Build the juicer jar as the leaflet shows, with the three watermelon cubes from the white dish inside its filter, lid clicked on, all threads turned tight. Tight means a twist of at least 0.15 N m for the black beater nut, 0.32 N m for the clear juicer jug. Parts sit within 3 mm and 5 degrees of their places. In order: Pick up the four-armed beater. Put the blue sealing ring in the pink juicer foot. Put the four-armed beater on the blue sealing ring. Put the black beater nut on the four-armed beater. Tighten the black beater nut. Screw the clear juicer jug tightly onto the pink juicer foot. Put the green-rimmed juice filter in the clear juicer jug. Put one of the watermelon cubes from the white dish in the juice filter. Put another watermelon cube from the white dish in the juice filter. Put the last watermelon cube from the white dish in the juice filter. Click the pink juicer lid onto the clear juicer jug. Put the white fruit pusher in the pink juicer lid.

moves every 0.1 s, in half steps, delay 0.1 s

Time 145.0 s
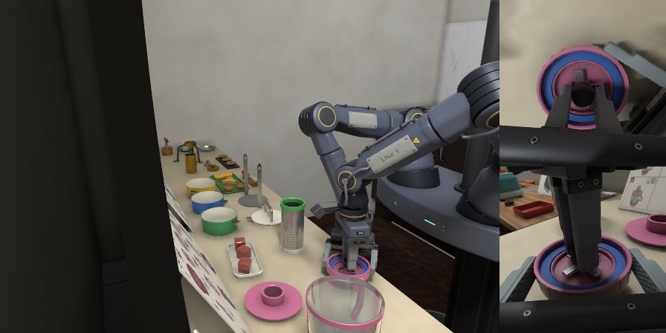C518 R560634448466514407406500534103e553555521 L561633449500600500505500600024e608526409

L501498502500536500500
hold
hold
hold
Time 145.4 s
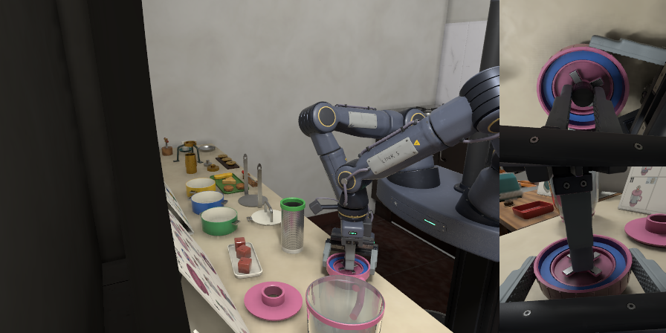C518 R560634448466514407406500534103e553555521 L561633449500600500521500598023e608527408

hold
hold
L500498503
hold
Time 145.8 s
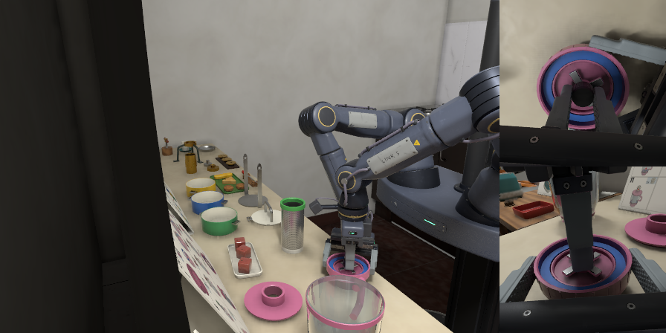C518 R560634448466514407406500534103e553555521 L561633449500600500521500598023e608527408

hold
L500498503500500500511
hold
hold
